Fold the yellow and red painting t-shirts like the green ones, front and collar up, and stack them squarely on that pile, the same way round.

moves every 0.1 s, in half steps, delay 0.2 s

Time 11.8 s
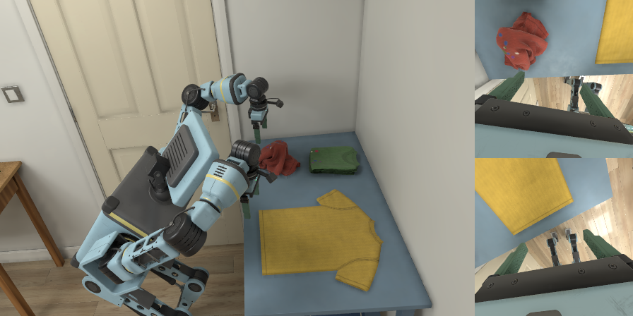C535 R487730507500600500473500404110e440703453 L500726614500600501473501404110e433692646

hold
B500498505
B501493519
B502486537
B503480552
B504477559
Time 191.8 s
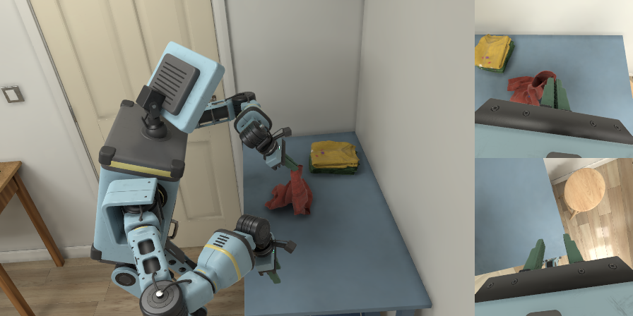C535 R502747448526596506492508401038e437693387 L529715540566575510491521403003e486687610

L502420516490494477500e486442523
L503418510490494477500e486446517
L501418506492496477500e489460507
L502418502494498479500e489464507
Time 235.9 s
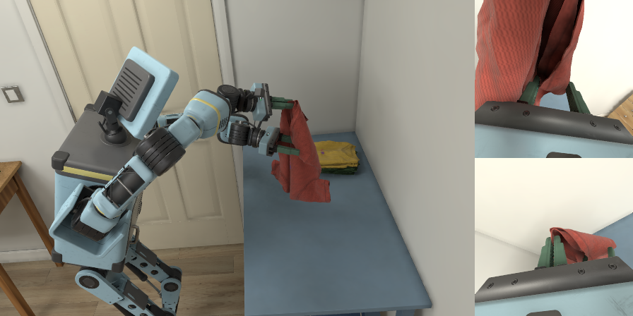C535 R526655540592530526505555416004e436636460 L533690532594514469468500405050e452704617

hold
L500500500500500500503
L500500500500500500503
L500500500500500500497
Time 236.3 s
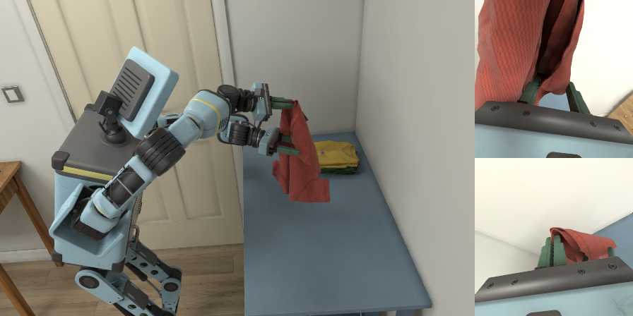C535 R526655540592530526505555416004e436636460 L533690532594514469468500405050e452704617

hold
hold
hold
hold
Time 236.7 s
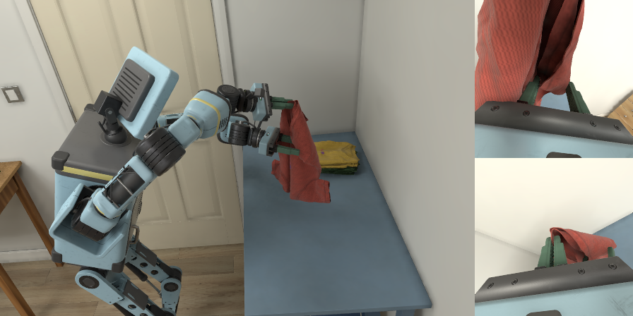C535 R526655540592530526505555416004e436636460 L533690532594514469468500405050e452704617

hold
L500500500500500500503
L500500500500500500503
L500500500500500500497
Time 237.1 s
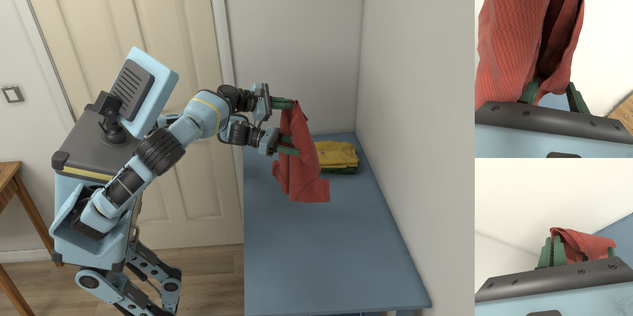C535 R526655540592530526505555416004e436636460 L533690532594514469468500405050e452704617

hold
hold
hold
hold
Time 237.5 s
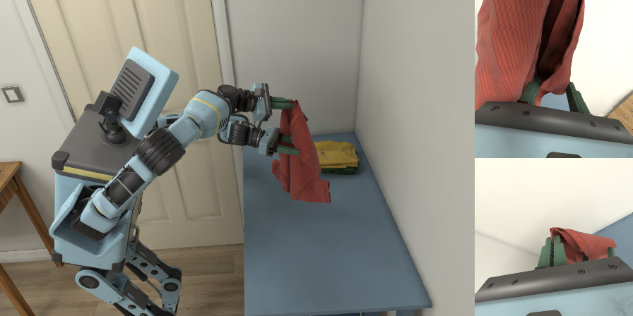C535 R526655540592530526505555416004e436636460 L533690532594514469468500405050e452704617

hold
hold
L500500500500500500503
hold
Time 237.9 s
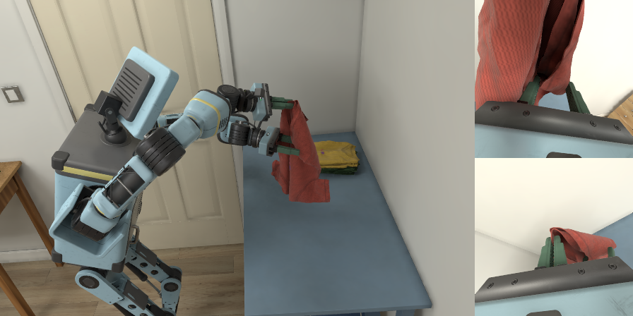C535 R526655540592530526505555416004e436636460 L533690532594514469468500405050e452704617

L498504500500502500500
L496512498500506500500
L494518497500510500500
L490520497500512500504
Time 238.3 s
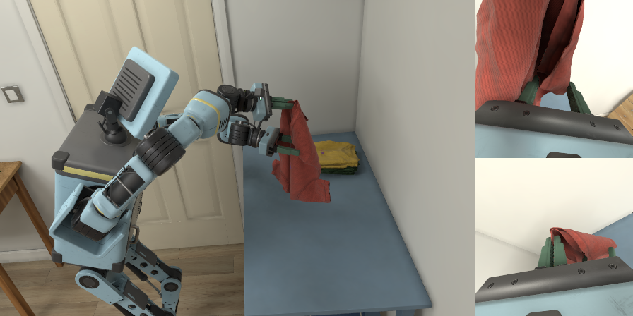C535 R526655540592530526505555416004e436636460 L533690532594514467467500406053e452705618

L490522495500516500500
L490524495500520500500
L488522495498522500500e487502529
L488518497498520500503
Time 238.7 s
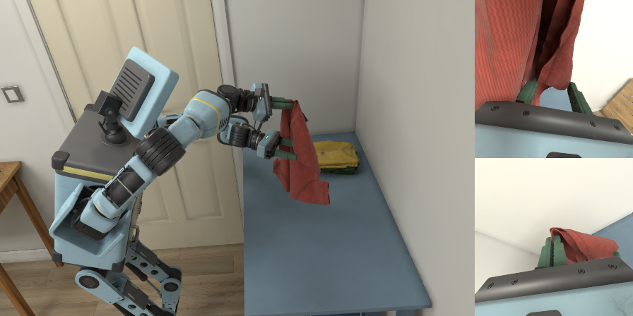C535 R526655541592530526505555416004e436636460 L531694531590514460459500409057e450707621

L492512497500516500500
L494512497500512500500
hold
hold
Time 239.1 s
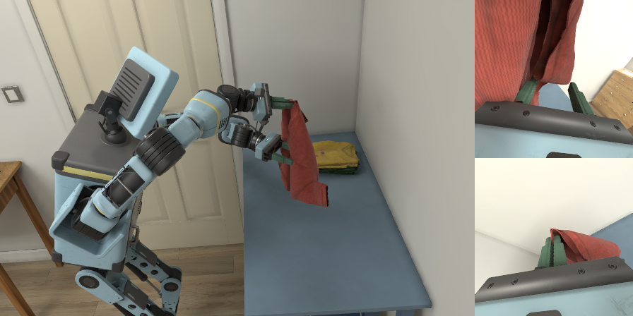C535 R526655541592530526505555416004e436636460 L529698530583514447446500416060e448707626

hold
hold
hold
hold
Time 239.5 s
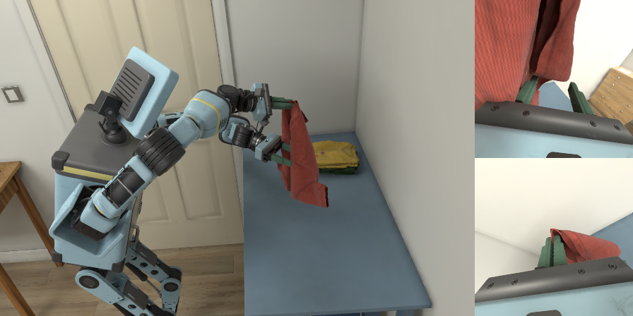C535 R526655540592530526505555416004e436636460 L529699530582513445444500417060e448707626

hold
hold
hold
hold
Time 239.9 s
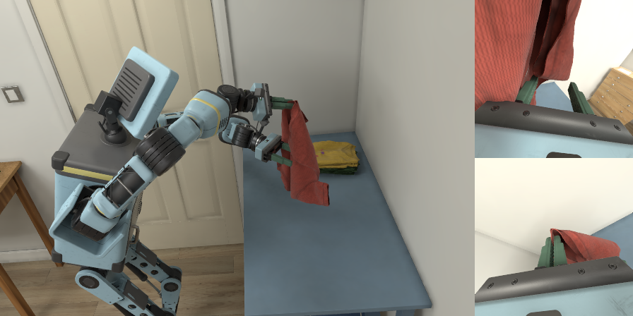C535 R526655540592530526505555416004e436636460 L529699530582513445444500417060e448707626

hold
hold
hold
hold
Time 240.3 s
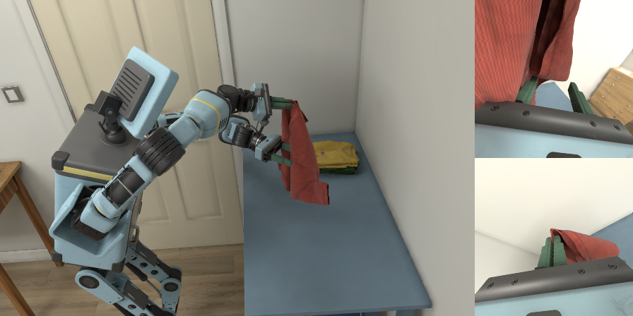C535 R526655541592530526505555416004e436636460 L529699530582513445444500417060e448707626

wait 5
L494502499498496498500
L484506496494492495497
L477508493490488495500
L473508493487484493500
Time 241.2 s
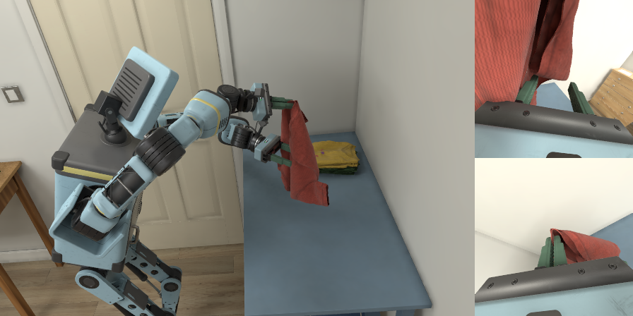C535 R526655541592530526505555416004e436636460 L528700530583512446446499416059e447709626

L473508493485480492500
L477506493483480490497
L479504490483480488500e490554463
L483506488481482486500e488552459
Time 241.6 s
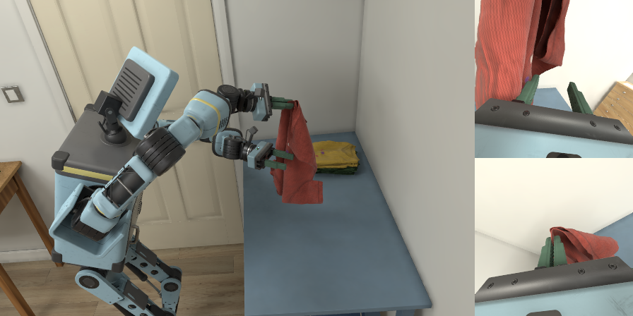C535 R526655541592530526505555416004e436636460 L522701528590502456457493410054e446720622

L483506488481482486500
L485508488483482486497
L487504487484482484500
L489502487484482484500
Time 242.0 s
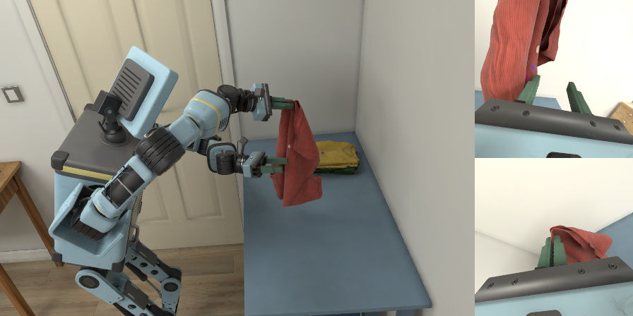C535 R526655540592531526505555416004e436636460 L518703526595488470468484407051e443732613

L491502489481482486500
L495502491481484486496
L497502492484484484500e493518457
L499500494486482482500
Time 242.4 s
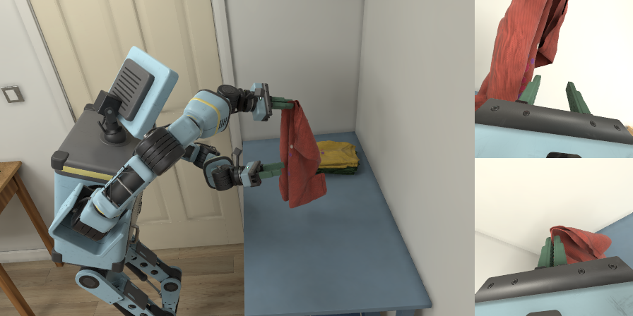C535 R526655540592530526505555416004e436636460 L516703523595474485479474406047e440742602

L500498496488482483500
L500498496488484483500
L502498496488486483500
L504498496488486483497
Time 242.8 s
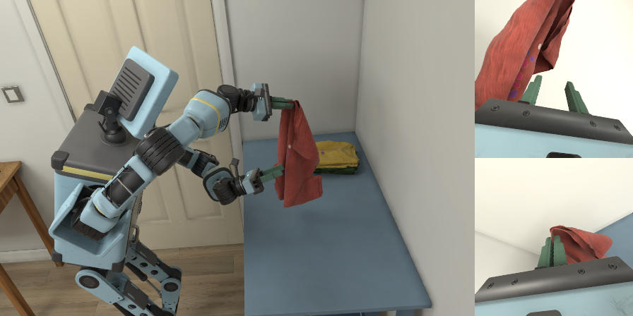C535 R526655540592530526505555416004e436636460 L516703522592461501487466407047e438745592

L504496498491488487500
L502496500495492491500
L502498502496496496500
hold
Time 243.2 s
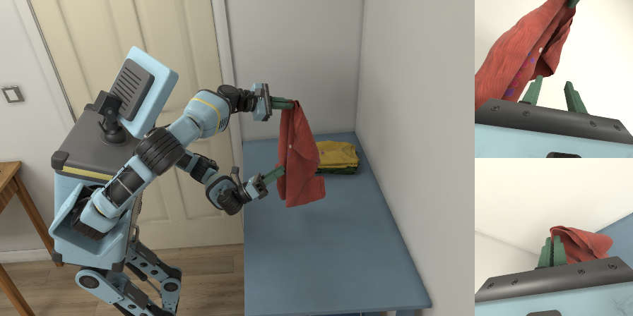C535 R526655540592530526505555416004e436636460 L516703521586451513491460409044e438745584

L500500500
hold
hold
hold
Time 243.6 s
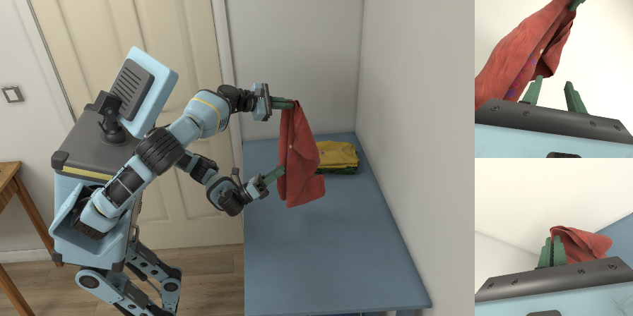C535 R526655541592530526505555416004e436636460 L516702522585450514492460409044e438745583

hold
hold
hold
hold
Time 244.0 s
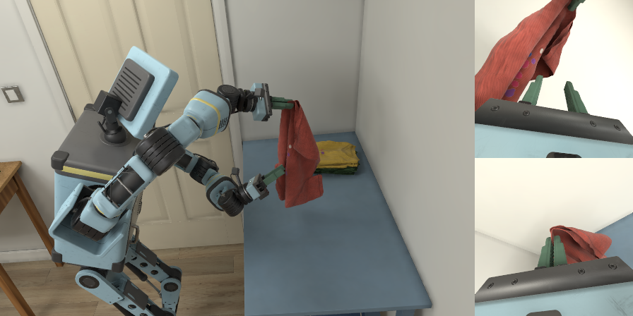C535 R526655540592530526505555416004e436636460 L516702521585450514492460409044e438745583

hold
hold
hold
hold
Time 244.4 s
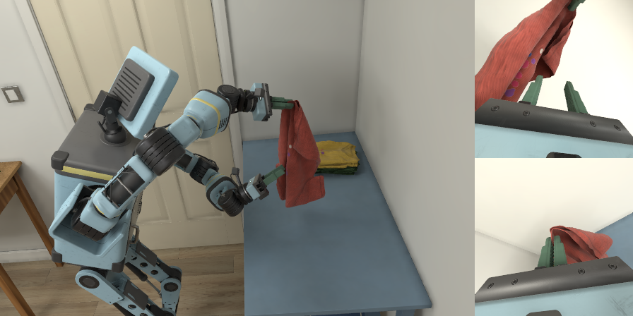C535 R526655540592530526505555416004e436636460 L516702521585450514492460409044e438745583

hold
hold
hold
hold
hold
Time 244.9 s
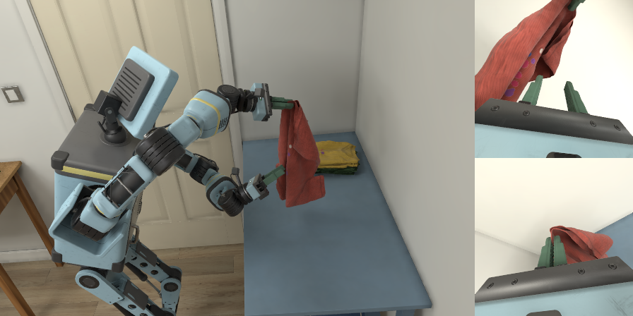C535 R526655540592530526505555416004e436636460 L516702521585450514492460409044e438745583

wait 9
L500500500496500498500
L500498500490502497500
L502496500485504494500
L504494500481504492500
L504494502477504491500
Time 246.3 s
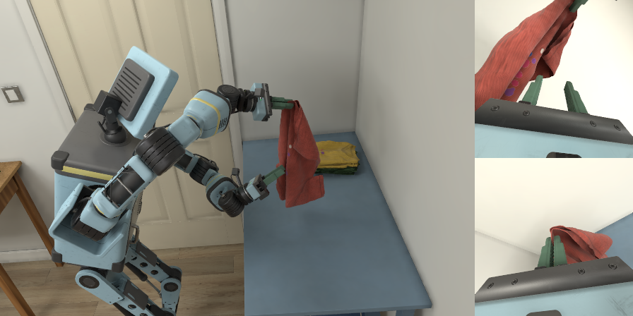C535 R526655541592530526505555416004e436636460 L516702521585449516490457410044e438745582

L504492502475506491500
L508492503475506491500
L510490505475504491500e508488483
L510490505475504491500
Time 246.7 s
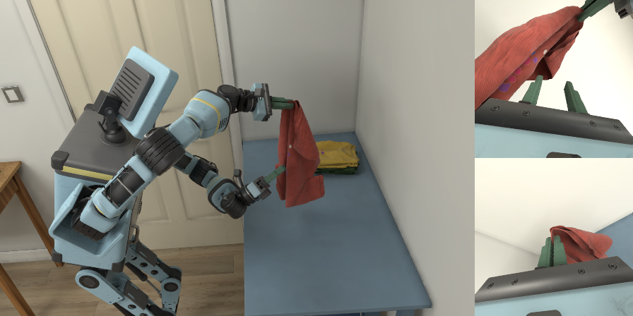C535 R526655540592530526505555416004e436636460 L517701522582447521484443420044e438744578

L510490505475506491500
L512490503475506491500
L512490505477504491500
L513490507477504491500
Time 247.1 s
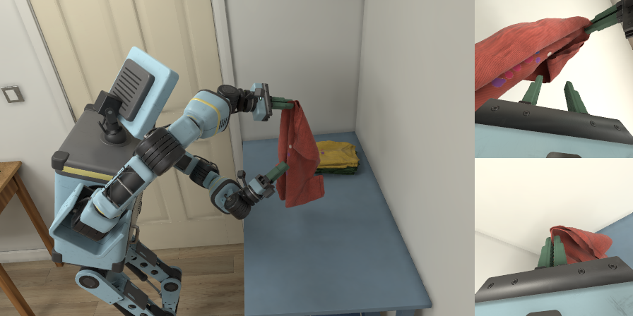C535 R526655540592530526505555416004e436636460 L519699523579446528476430433044e439742574

L513488505475506491500
L513488505475506491500
L513488505477504491500
L515488508487502495500
